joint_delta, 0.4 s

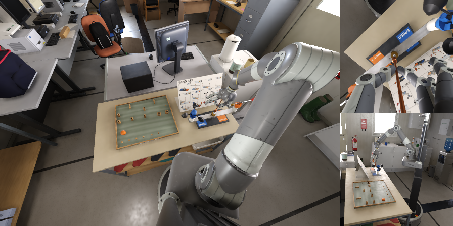R joints 15 36 8 102 -13 49 -99, 613 -61 208, 2 8 -100, 21 97 8, 0, tips 0 -13 175, 30 94 176, 0 10 178, -30 99 175. Torso joints 869. Base. Camera 7 174 925, 52 14 -85, 25 -97 0

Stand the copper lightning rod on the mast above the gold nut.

R513497509514513487491500t500512495i500500500m500479490r500500500 B500500500
